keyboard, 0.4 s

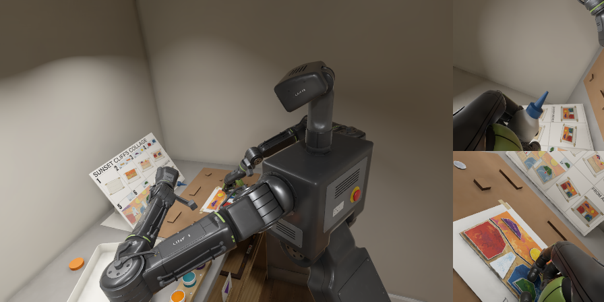R -35 764 1082, -1 100 0, -99 -1 10, 7, tips 18 30 107, 18 61 108, 6 45 64, -10 42 57, -22 42 52. L -276 555 888, -43 66 62, -30 54 -79, 4, tips 15 -34 123, 21 -55 125, 4 -52 124, -12 -51 121, -26 -61 109. Base. Camera 769, -4 44 90, 100 9 0

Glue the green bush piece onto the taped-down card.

R> thumb 0 -3 1 index -1 6 2 L> x4
